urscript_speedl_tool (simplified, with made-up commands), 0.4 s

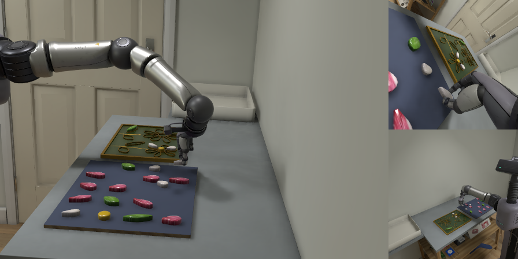R -7 475 1227, 0 100 0, -27 0 96, 4, tips 13 27 104, 13 50 105, 5 37 57, -8 34 51. Base. Camera 520, 2 30 95, 100 -5 0

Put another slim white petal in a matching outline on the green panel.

speedl(in_tool([0.025, 0.073, -0.012, 0.00, -0.01, 1.09]), a=5)
rq_move(255)
set_thumb([0.000, 0.000, 0.000])
set_index([0.000, 0.000, 0.000])
set_middle([0.000, 0.000, -0.004])
set_ring([0.000, 0.000, -0.006])
set_base([0.000, 0.000, 0.000])
